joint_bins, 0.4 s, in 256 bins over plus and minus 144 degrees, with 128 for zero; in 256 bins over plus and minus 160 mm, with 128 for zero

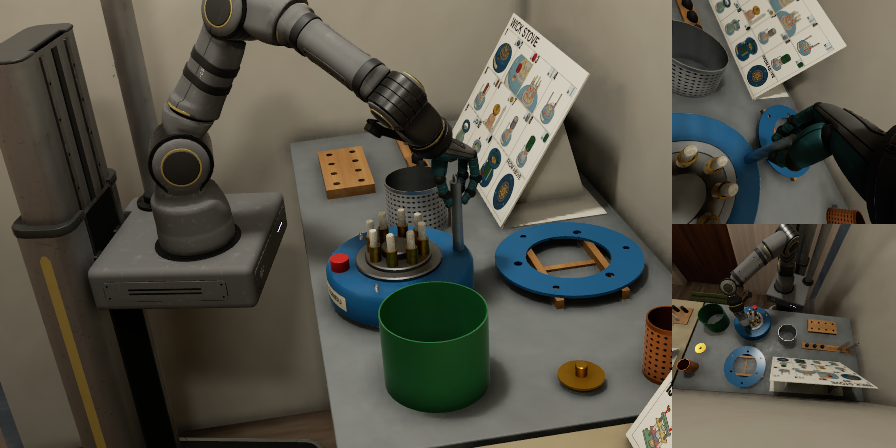R joints -17 24 -48 99 60 63 -96, 507 -70 151, 0 0 -100, 75 66 0, 10, tips 12 25 104, 20 47 105, 5 49 105. Torso joints 487. Base. Camera 541 -1245 734, -17 87 -46, 99 13 -10

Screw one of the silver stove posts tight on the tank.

96 126 105 138 108 104 184 0 129 132 126 128 125 127 128 125 126 127 128 128 128
